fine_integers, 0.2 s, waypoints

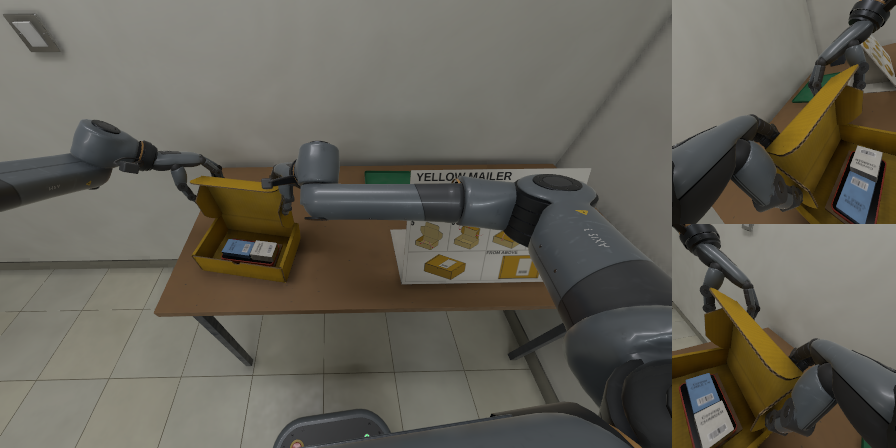R 612 70 935, 5 27 -96, 96 26 12, 53, tips 16 11 123, 27 81 125, 6 81 124, -16 81 121. L 668 258 935, -11 -25 -96, -67 74 -12, 53, tips 16 -12 124, 27 -81 125, 6 -81 125, -16 -81 121. Base. Head -7 49. Camera 128 -9 1377, 66 -8 -75, -12 -99 0
61239,6972,93485,-18025,-23934,-3684,5336,1629,1142,12350,2669,8129,12475,560,8126,12448,-1567,8133,12089,66797,25811,93528,10341,-27435,2948,5297,1606,-1152,12363,2666,-8099,12466,560,-8098,12480,-1564,-8106,12104,0,0,0,-1201,8492

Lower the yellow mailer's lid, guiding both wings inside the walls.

59364,7637,91131,-18071,-24090,-4200,5134,1729,1299,12350,2664,8059,12451,560,8158,12442,-1592,8111,12087,64841,26310,91119,10354,-27488,3596,5141,1653,-1202,12368,2651,-8144,12470,560,-8094,12496,-1557,-8123,12106,0,0,3,-1196,8491
